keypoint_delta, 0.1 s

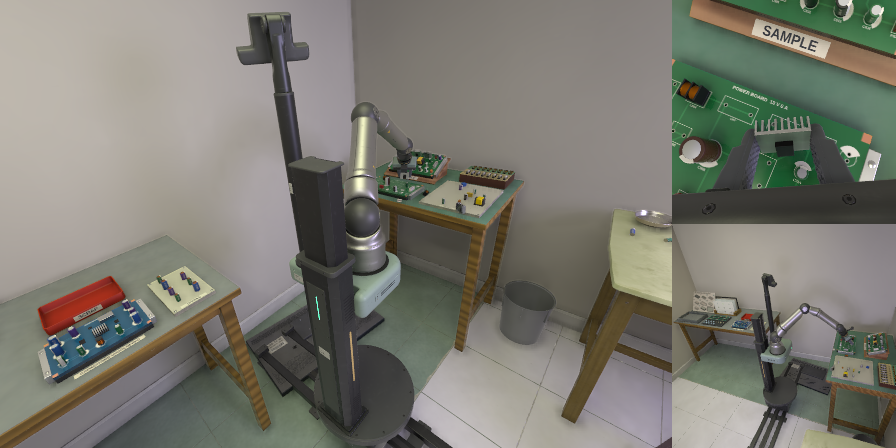R 312 538 1485, 15 81 56, 97 0 -26, 43. Base. Camera 607, -4 47 88, 100 8 0

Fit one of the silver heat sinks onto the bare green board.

R449525521568467528539466508 B500500500
